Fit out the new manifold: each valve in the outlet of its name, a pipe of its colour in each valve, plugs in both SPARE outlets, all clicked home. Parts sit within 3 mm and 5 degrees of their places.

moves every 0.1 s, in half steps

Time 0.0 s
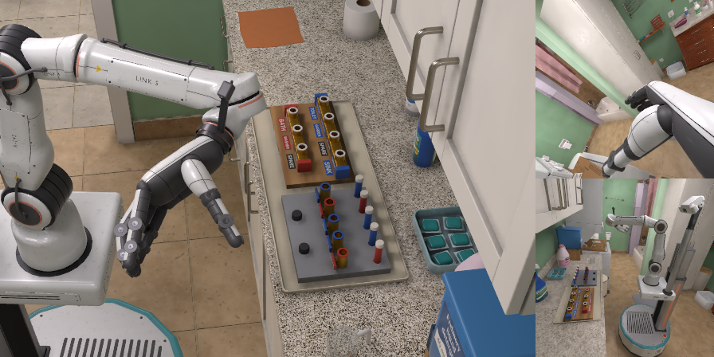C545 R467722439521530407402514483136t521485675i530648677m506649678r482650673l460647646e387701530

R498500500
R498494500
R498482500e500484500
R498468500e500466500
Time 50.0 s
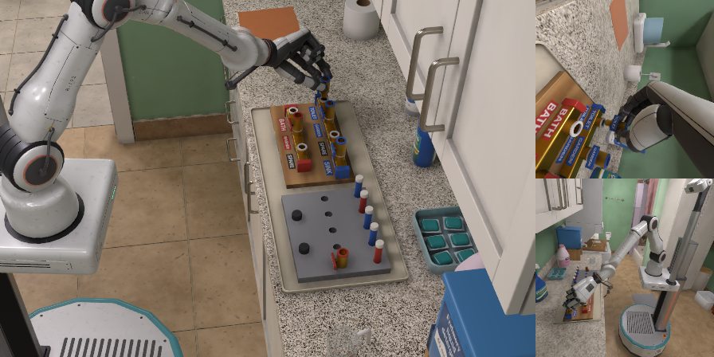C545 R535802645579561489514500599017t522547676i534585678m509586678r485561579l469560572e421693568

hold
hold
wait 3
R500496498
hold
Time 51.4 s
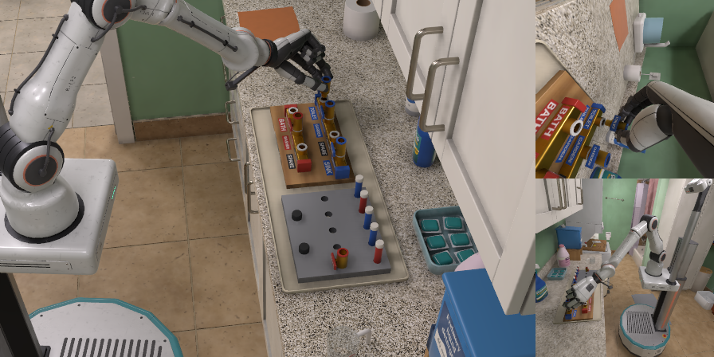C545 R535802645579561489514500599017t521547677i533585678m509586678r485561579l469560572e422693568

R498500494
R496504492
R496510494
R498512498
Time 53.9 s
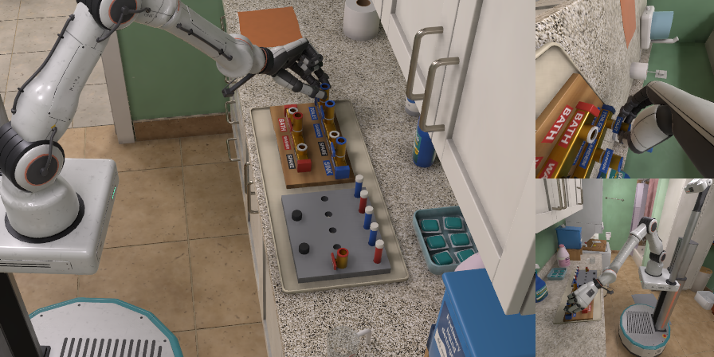C545 R534810645579560483519503598016t514547675i533584677m510587678r485561579l469560572e423696572

R498494498t506522493i498490497m499488495
R498496498t502507498i500497499m500496498
Rt500499500i500501500m500501500
Ri500501500m500501500
Rt501498500i500501500m500501500
Rt501498500i500502500m500502500
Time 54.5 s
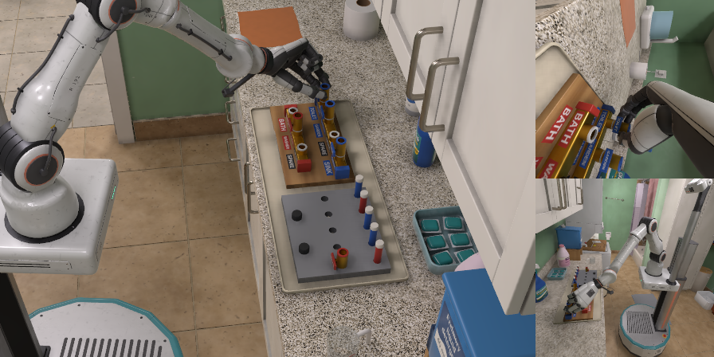C545 R534810645579559483519503598021t514545676i534586677m510590679r485561579l469560572e423696572

Rt501496500i500504500m500504500
R498496498
R494482498t500497500i500501500m500501500
R490462498t500499500
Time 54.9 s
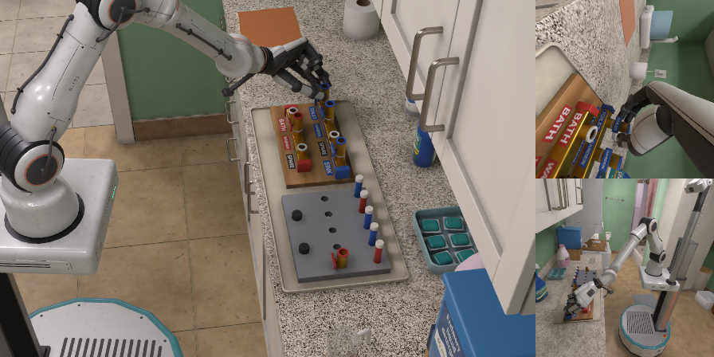C545 R534809645579559483519503598029t514541676i534590677m510593679r485561579l469560572e422696572

R490436482500498498500t503500500i500501500r501498506l500497504
R492424460500496500500t505500501m499500500r501498505l500498504
R496434430500494500500t505500501i500502500m499500499r501497509l500499506
R500458406500494500500l500499503
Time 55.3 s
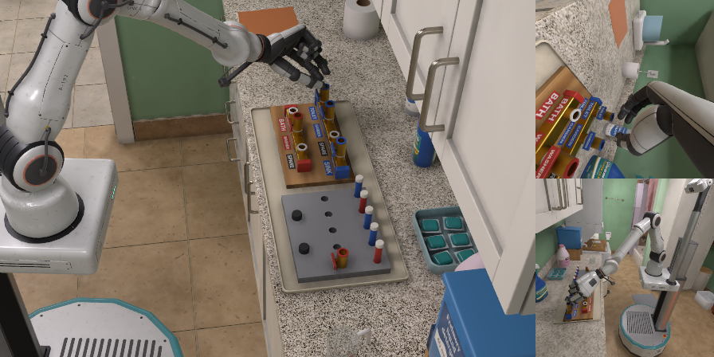C545 R532794637580558486516502599029t519541676i534591677m509593678r487558586l468558577e416687563

R503478394t502500501i500501501r499499506l502497505
R505486392500498500500t501500500l502498505
R505494390500496500500t501500500r499500503
R505498386500496500500r500500502l500500502
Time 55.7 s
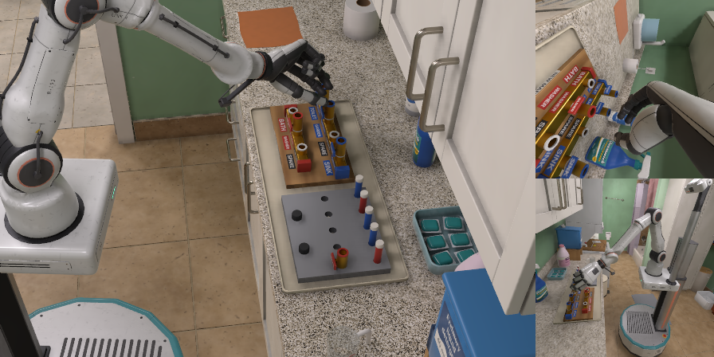C545 R533791615581558489512502599030t521541677i534592678m509593678r486557592l470555583e412682551

R503500382500498500500l500500502
R501504384
R501508386
R503508384500504500500
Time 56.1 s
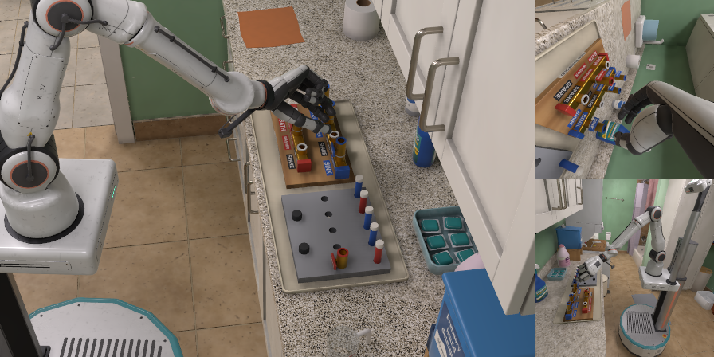C545 R533792591581558491510501599030t521541677i534592678m509593678r486557594l470555585e409679542

R503510384
R503514386500502498500
R503516386
R501518386
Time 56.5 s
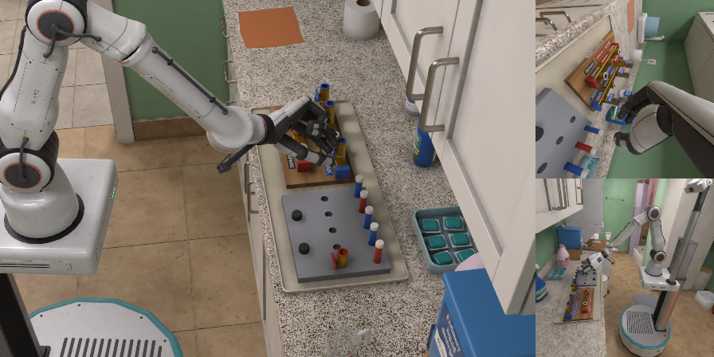C545 R534795567582557491510500599030t521541677i534592678m509593678r486557594l470555585e410679534

R501518388
R503520388500504500500
R503524388
R503526388
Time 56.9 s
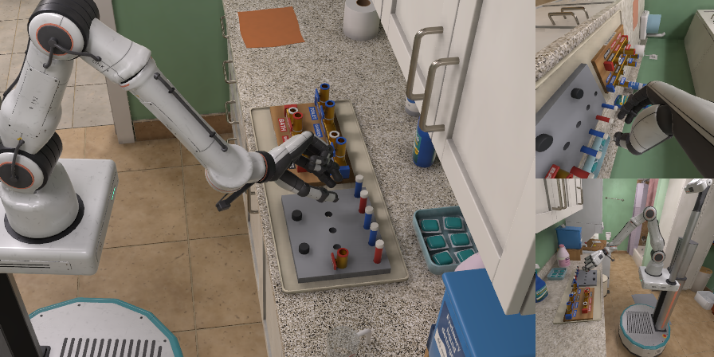C545 R534799543582557491511500599030t521541677i534592678m509593678r486557594l470555585e414681526

R503530392
R503534390
R502538406
R504540432
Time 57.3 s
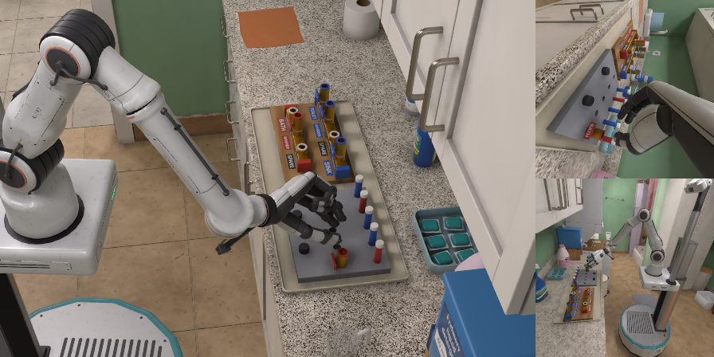C545 R535806521582557491511499599030t521541677i534592678m509593678r486557594l470555585e421686516

R502534462
R502520484
R500506496498502498500
hold
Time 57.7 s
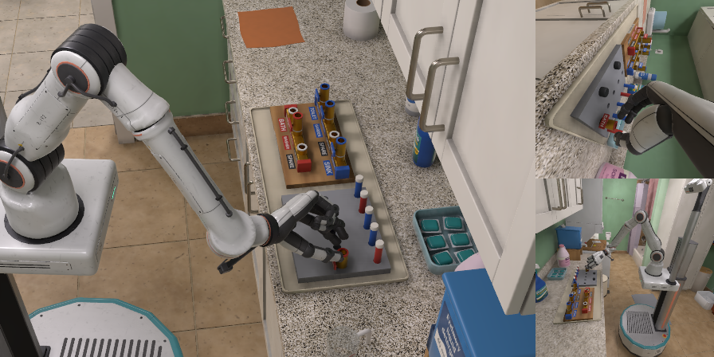C545 R536812515582556490512500599030t521541677i534592678m509593678r486557594l470555585e425689513

R498498502500502500500
hold
hold
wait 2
R496498502
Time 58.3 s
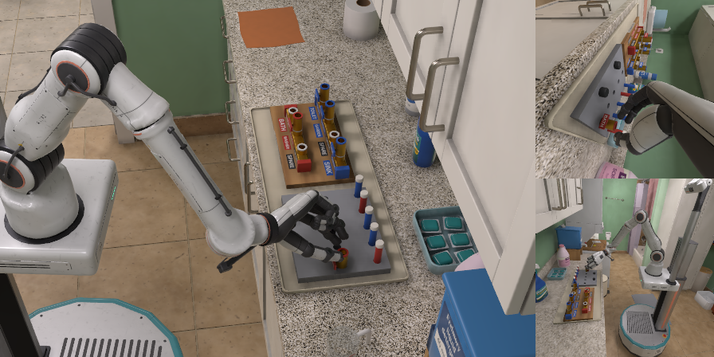C545 R536812515582556490513500599030t521541677i534592678m509593678r486557594l470555585e425689513

hold
hold
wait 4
R502510500
R506522500t500502500i500498500m500498500
